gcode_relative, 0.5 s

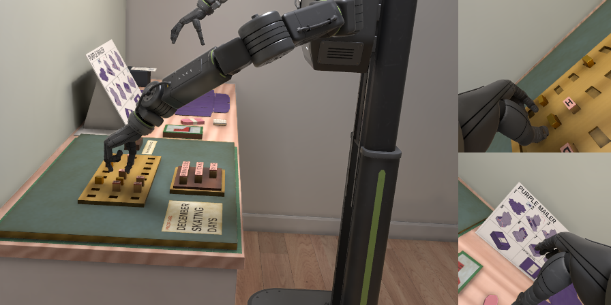R 475 -352 1100, 0 0 -100, 100 0 0, 81, tips 13 -10 103, 18 89 104, 3 90 105, -11 90 102, -24 88 86. L 590 332 874, 0 -1 -100, -100 0 0, 15, tips 13 -20 104, 13 -59 106, 5 -37 62, -8 -34 55, -18 -33 50. Base. Camera 359 1654 1343, -2 -95 -30, -100 0 6

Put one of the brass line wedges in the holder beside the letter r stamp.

T2 G91 G1 X0.8 Y-10.2 Z-28.5 A0.4 B-0.1 C2.1 S11.4
T2 M100 (thumb) -0.2 -2.6 -0.3
T2 M100 (index) -0.1 4.3 -0.9
